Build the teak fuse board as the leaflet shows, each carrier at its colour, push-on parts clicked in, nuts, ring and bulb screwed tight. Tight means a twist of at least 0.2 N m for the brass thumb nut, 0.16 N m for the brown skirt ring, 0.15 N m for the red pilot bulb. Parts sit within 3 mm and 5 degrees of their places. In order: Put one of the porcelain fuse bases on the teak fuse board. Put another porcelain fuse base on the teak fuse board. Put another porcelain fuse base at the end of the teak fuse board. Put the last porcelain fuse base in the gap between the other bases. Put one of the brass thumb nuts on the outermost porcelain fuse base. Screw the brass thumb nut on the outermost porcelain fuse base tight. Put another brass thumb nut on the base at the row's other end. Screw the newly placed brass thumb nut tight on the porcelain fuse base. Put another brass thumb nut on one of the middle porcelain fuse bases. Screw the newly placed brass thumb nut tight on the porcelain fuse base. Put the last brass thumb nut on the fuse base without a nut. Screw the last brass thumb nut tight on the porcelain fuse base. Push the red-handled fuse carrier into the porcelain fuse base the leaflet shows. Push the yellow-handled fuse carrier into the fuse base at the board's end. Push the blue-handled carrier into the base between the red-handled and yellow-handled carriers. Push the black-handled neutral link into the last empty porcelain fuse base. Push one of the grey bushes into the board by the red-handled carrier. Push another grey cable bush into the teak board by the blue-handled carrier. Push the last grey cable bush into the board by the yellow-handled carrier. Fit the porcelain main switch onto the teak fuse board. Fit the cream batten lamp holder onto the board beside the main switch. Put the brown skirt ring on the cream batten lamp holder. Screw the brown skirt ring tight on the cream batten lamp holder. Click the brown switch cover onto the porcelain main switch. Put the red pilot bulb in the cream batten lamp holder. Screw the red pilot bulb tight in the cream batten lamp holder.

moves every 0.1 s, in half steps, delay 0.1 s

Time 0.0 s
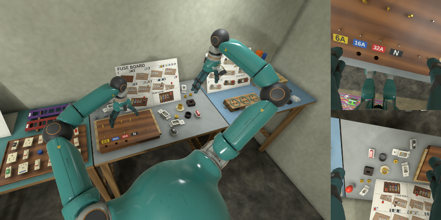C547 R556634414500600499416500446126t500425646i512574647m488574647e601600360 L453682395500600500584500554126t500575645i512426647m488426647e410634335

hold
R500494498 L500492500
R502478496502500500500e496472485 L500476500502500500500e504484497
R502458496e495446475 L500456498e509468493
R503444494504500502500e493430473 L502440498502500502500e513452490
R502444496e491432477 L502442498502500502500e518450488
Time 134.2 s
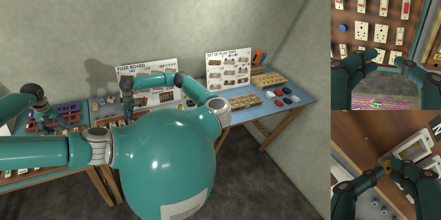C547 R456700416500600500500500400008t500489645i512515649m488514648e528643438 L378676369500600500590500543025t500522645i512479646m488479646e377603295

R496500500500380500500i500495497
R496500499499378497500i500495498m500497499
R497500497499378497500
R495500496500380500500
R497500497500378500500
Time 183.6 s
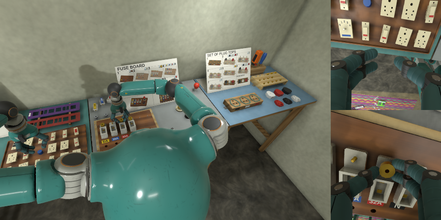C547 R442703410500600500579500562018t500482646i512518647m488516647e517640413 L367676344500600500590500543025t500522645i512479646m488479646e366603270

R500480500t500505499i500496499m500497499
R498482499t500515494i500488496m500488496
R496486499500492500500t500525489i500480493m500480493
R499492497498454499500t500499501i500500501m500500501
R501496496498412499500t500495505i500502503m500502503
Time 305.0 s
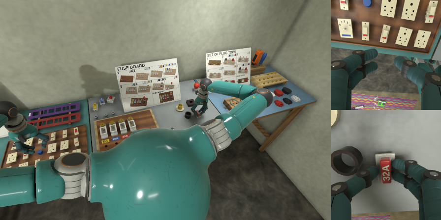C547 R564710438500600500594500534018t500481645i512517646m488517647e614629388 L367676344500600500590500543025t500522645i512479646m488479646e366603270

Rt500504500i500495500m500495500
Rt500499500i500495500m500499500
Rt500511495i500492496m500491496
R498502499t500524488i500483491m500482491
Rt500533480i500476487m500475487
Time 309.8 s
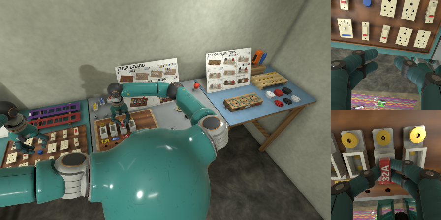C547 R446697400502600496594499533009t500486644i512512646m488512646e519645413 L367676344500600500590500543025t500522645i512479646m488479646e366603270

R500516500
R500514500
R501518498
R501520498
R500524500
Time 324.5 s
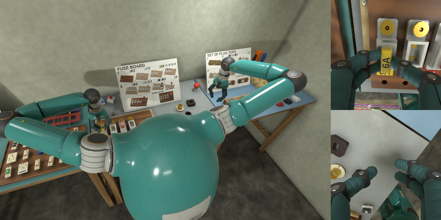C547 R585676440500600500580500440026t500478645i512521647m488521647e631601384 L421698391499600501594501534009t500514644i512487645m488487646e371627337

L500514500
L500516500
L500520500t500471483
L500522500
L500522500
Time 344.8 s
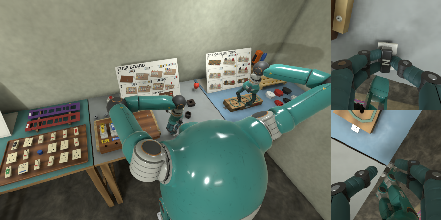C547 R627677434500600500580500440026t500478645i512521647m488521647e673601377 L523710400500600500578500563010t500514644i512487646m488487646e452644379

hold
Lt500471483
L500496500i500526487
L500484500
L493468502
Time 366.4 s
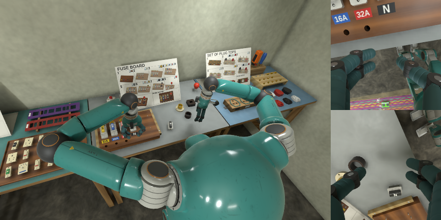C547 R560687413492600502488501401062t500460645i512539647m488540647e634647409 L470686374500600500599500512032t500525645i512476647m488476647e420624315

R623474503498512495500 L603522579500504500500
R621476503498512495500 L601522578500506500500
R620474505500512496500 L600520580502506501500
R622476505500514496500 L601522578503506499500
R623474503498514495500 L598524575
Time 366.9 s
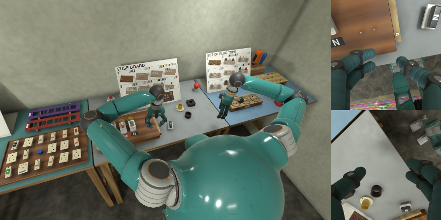C547 R592681414496600502477501403062t500460645i512539647m488540647e663635394 L498692396500600499600500507032t500525645i512476647m488476647e437632347

R623476503497512497500 L589524570500504500500
R616478503499512497500 L571524555500504500500
R607482504500512496500 L553522541
R590488504500510496500 L531520526503502499500
R570496503499506497500 L516516515
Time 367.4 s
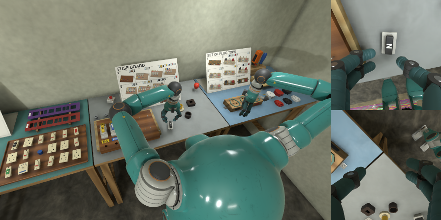C547 R623676415499600500466500406062t500460645i512539647m488540647e678608368 L517698411500600499600500504032t500525645i512476647m488476647e459637364

R544502504501504498500 L506510507
R525506501
hold
hold
R500500500
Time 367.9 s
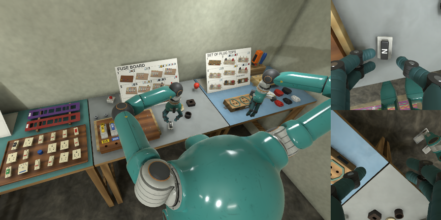C547 R631676416500600500464500407062t500460645i512539647m488540647e676596360 L519700412500600500600500504032t500525645i512476647m488476647e461638365

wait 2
L500508500
L498516499
L497528501500498500500
L497536501
L497536501500498500500
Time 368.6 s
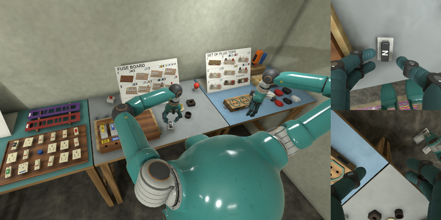C547 R631676416500600500464500407062t500460645i512539647m488540647e676596360 L518704412500600500600500504032t500525645i512476647m488476647e461641364

L500530500
L500522500
L500512500
L500504500
hold
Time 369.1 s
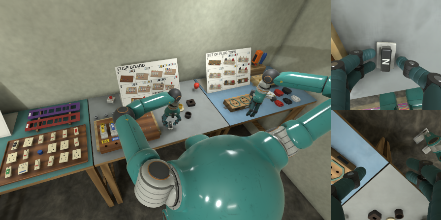C547 R631676416500600500464500407062t500460645i512539647m488540647e676596360 L518710412500600500600500505032t500525645i512476647m488476647e461644364

hold
L500502500t500495500i500505500m500506500
L500504500
Lt500495500i500505500m500506500
Lt500495500i500505500m500506500
Lt500495500i500505500m500506500
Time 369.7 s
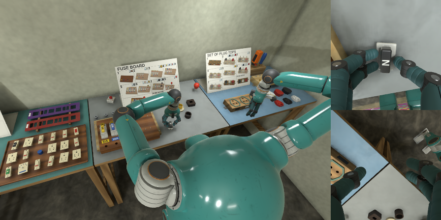C547 R631676416500600500464500407062t500460645i512539647m488540647e676596360 L518711412500600500600500505022t500520645i512481647m488482647e462644364

Lt500495500i500505500m500506500
Lt500495500i500505500m500500499
Lt500494498i500505498m500506498
Lt500482491i500515493m500516493
Lt500471483i500524488m500526488
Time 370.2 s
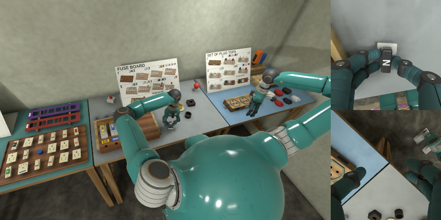C547 R631676416500600500464500407062t500460645i512539647m488540647e676596360 L518711412500600500600500505015t500516646i512484647m488484647e462644364

Lt500468480i500527486m500528486
Lt500469481
hold
hold
L498484499
L492464499500498500500
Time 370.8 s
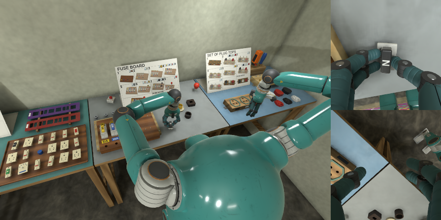C547 R631676416500600500464500407062t500460645i512539647m488540647e676596360 L518711412500600500600500505014t500515645i512484647m488484647e462644364

R500500500 L465450497500494500500
L433450492500490500500
L400456488500484500500
L381462487500482500500
L371468484498480499500
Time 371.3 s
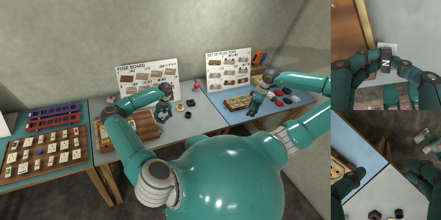C547 R631676416500600500464500407062t500460645i512539647m488540647e676596360 L502699410500600500599500514014t500515645i512484647m488484647e451637359

L371472484500482500500
L377480486500482500500
L385484487500484500500
L406490488499486502500
L428496492499490502500
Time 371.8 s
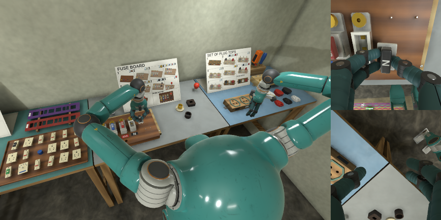C547 R631676416500600500464500407062t500460645i512539647m488540647e676596360 L469693406500600501595499530014t500515645i512484647m488484647e433633342

L455504496498494499500
L475506499500496500500
L490506498
L496504499
hold
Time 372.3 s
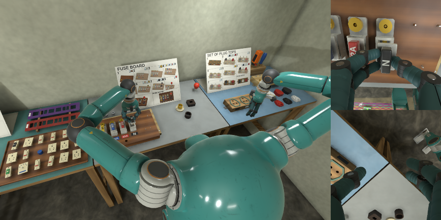C547 R631676416500600500464500407062t500460645i512539647m488540647e676596360 L460694405500600500594500534014t500515645i512484647m488484647e429632337

hold
hold
L500502500499500504500
L497504501495500507500
L496508500495498507500
L497510501
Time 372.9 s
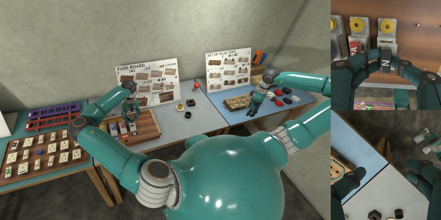C547 R631676416500600500464500407062t500460645i512539647m488540647e676596360 L460694405497600498594503534014t500515645i512484647m488484647e430632338

L498510499499500502500
L500510500
L500512500
L500512500
L500510500
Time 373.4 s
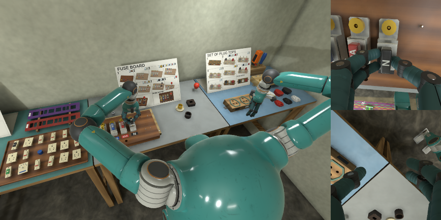C547 R631676416500600500464500407062t500460645i512539647m488540647e676596360 L459697405496600498594505535014t500515645i512484647m488484647e431633339

L502510501
L500512500
L500512500
L500510500
L500510500
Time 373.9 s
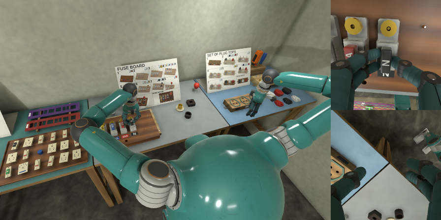C547 R631676416500600500464501407062t500460645i512539647m488540647e676596360 L459700405496600498594505535014t500515645i512484647m488484647e431635339

L500516500
L500520500
L500524500
L500526500
L499502502500500500500
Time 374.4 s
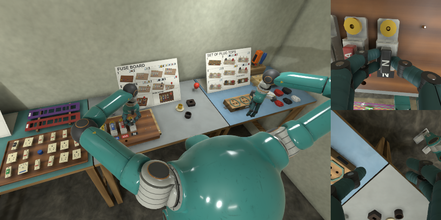C547 R632676415500600500464500407062t500460645i512539647m488540647e676597360 L460701405495600498594505535014t500515645i512483647m488483647e431635339

R499500504
hold
hold
hold
hold
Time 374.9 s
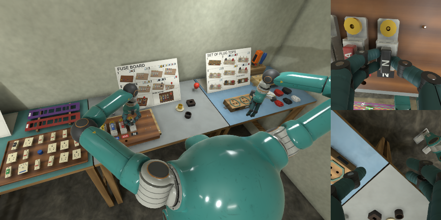C547 R632676416500600500464501407062t500460645i512539647m488540647e676596360 L460701405495600498594506535014t500515645i512483647m488483647e431635339

hold
L498500499t500473485i500524489m500525488
Lt500487493i500512494m500513494
Lt500503500i500499499m500499499
L500496500t500508501i500495500m500495500
L500484500t500509501i500494500m500494500
L497470501t500507501
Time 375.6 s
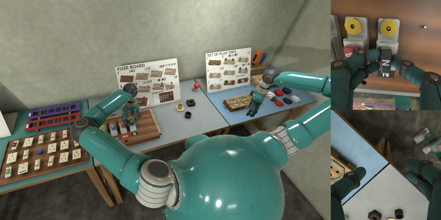C547 R631676416500600500464501407062t500460645i512539647m488540647e676596360 L459700405495600498594505535020t500519645i512482647m488482647e431635339

L485458507499502497500t500507500i500493500m500493500
L467452515t500504500i500495500m500495500
L440464529501502498500
L419482540501504496500
L412498540501504496500
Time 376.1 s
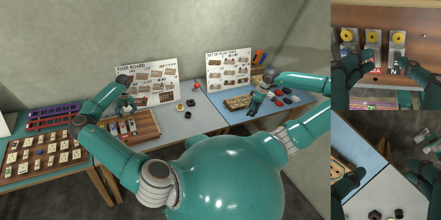C547 R631676416500600500464501407062t500460645i512539647m488540647e676596360 L447690411498600498594503533036t500527645i512474647m488474647e431630340

L417504539501504496500
L432510532
L450514524503502499500
L471514515
L485514507
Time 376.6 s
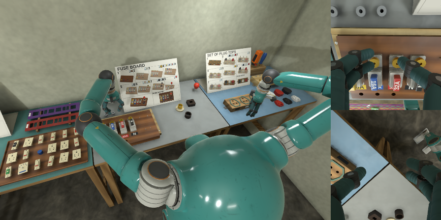C547 R631676416500600500464500407062t500460645i512539647m488540647e676596360 L432692418500600499595500531036t500527645i512474647m488474647e434632344

hold
hold
hold
hold
B504500500
B517500500
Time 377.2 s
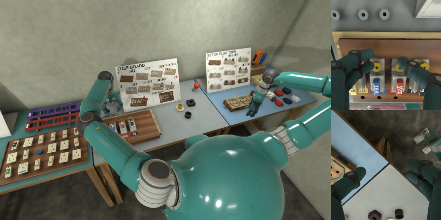C547 R631676416500600500464501407062t500460645i512539647m488540647e676596360 L431693419500600500595500531036t500527645i512474647m488474647e435633344

B532499500
B541499500
B539499499
B526500499
hold
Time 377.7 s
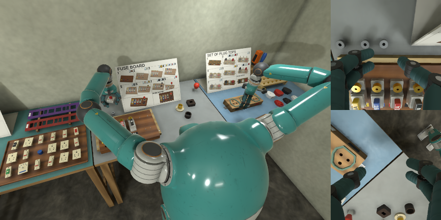C547 R625677433501600500463500407062t500460645i512539647m488540647e671596374 L425694436500600499595500530036t500527645i512474647m488474647e430633359

hold
hold
hold
hold
hold
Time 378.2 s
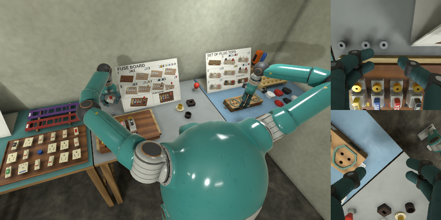C547 R626676432500600500463500407062t500460645i512539647m488540647e671596376 L425693435500600499595500530036t500527645i512474647m488474647e429633361

hold
hold
hold
hold
L500516500498498506500
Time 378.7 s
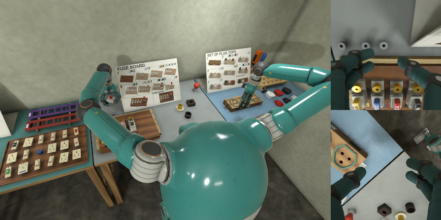C547 R626676432500600500463500407062t500460645i512539647m488540647e670596376 L425693435500600500595500530036t500527645i512474647m488474647e429633361

L501532498497496514500
L503544499496494518500
L500544500496494518500
L500534500496496511500
L500520500
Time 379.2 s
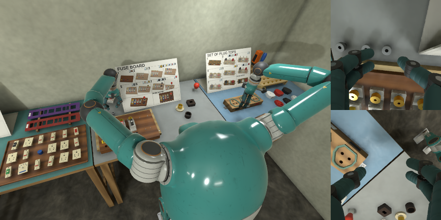C547 R626676432500600500463500407062t500460645i512539647m488540647e670596376 L425703435487599495593514534036t500527645i512474647m488474647e431636364

L500508500
hold
L500500500
hold
L500502500
L499512497
L498526495
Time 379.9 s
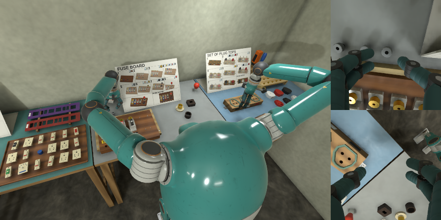C547 R626676432500600500463500407062t500460645i512539647m488540647e670596376 L425704435487599495593514534036t500527645i512474647m488474647e431637364

L500538496
L501542498
L500534500
L498520499
L500510500
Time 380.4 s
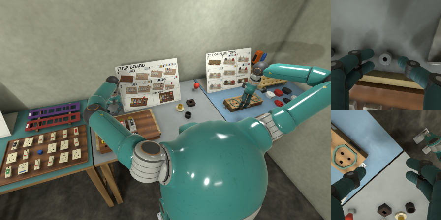C547 R626676432500600500463500407062t500460645i512539647m488540647e670596376 L425713434487599495593514534036t500527645i512474647m488474647e432641364

hold
L500500500
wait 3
L500502500t500495500i500505500m500506500
hold
Lt500495500i500505500
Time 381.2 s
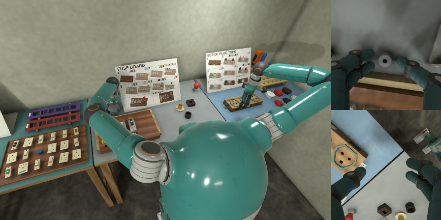C547 R626676432500600500463500407062t500460645i512539647m488540647e670596376 L425714434487599495593514534032t500525645i512476647m488476647e432642364

Lt500495500i500505500m500506500
Lt500495500i500505500m500506500
Lt500495500i500505500m500506500
Lt500495500i500505500m500506500
Lt500495500i500505500m500506500
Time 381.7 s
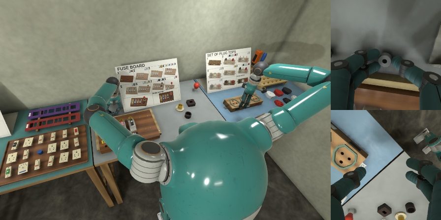C547 R626676432500600500463500407062t500460645i512539647m488540647e670596376 L425714434487599495593514534017t500518645i512483647m488485647e432642364

Lt500501500i500505500m500501500
Lt500497499i500503499m500504499
L500500500t500492497i500505498m500507497
L500490500t500487495i500507497m500509496
L501478498t500490496i500505498m500507497
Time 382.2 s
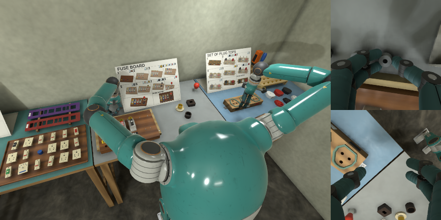C547 R626676432500600500463500407062t500460645i512539647m488540647e670596376 L425714434487599495593514534013t500517646i512486647m488487647e432642364

L501458496499504502500t500490496i500507497m500507497
L504444489499512502500
L516428470500522500500i500508497
L528424447500532500500
L543432420500538500500t500489496i500508497m500507498
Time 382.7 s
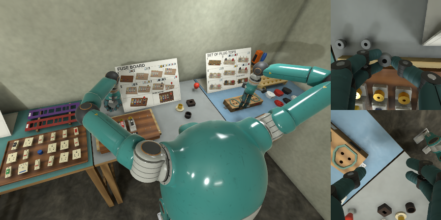C547 R626676432500600500463500407062t500460645i512539647m488540647e670596376 L428698428485599498597515520012t500516645i512486646m488488646e425633356

L552452400498540499500t500488496i500509497
L559470388498540499500t500487495i500510496m500509497
L562484386498542499500i500511496
L562496386496542499500
L561508388497542497500
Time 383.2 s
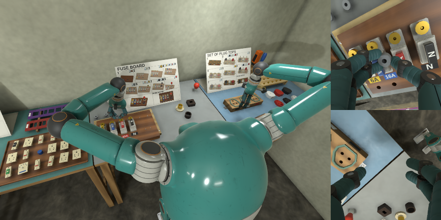C547 R626676432500600500463500407062t500460645i512539647m488540647e670596376 L442690403485599503598515486011t500515645i512485647m488489646e415626338

L556526395499538497500
L550542407498536499500
L535552436498530499500
L520554463498524499500t500489496i500510497m500506498
L508540484499514497500t500491496i500508497m500504498
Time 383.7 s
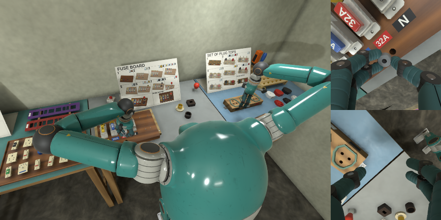C547 R626676432500600500463500407062t500460645i512539647m488540647e670596376 L454700379487599507587515454011t500515645i512485647m488489646e411627323

L502526494499506497500
L501514498m500505498
L502506501500502500500
hold
hold
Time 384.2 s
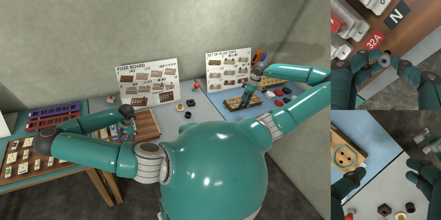C547 R626676432500600500463500407062t500460645i512539647m488540647e670596376 L455704379488599507586514450011t500515645i512485647m488489646e411629323

hold
L501502498502500501500
L501506498507500498500e498494489
L501510496509500499500e499494487
L499510497
L500508500
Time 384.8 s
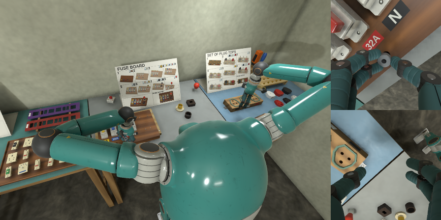C547 R626676432500600500463500407062t500460645i512539647m488540647e670596376 L455706378488599511586516451010t500515645i512485647m488489646e411628321

L500510500
L500510500i500510497m500503499
L500510500
hold
L497506501t500491497i500511496m500505499
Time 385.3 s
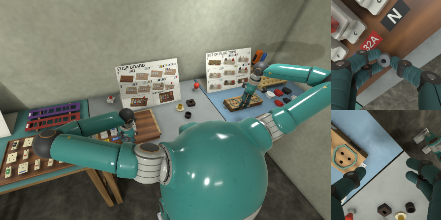C547 R626676432500600500463501407062t500460645i512539647m488540647e671597376 L455708378488599511586516451010t500514645i512484647m488489646e411630321

L498500499t500490496i500513495m500506498
Lm500507497
hold
Li500512495
hold
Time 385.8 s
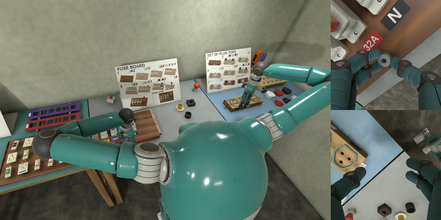C547 R626676432500600500463500407062t500460645i512539647m488540647e671597376 L455707378488599511586516451011t500514645i512485647m488488647e411629321

hold
L500492500t500491497i500510496m500505498
L500484500
L499484502
L499488502
